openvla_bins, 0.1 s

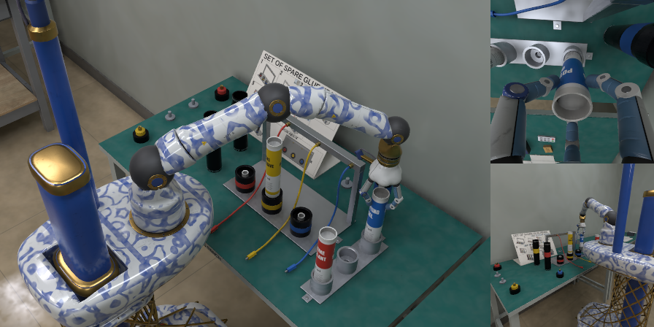R 380 102 1652, 0 74 67, 97 -17 19, 44, tips 0 -28 147, 25 15 147, -27 16 147. Base. Camera 2132, 0 -73 -68

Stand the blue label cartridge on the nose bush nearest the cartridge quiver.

128 128 128 128 128 128 42 128 139 124 118 122 123 141 121 123 128 128 128
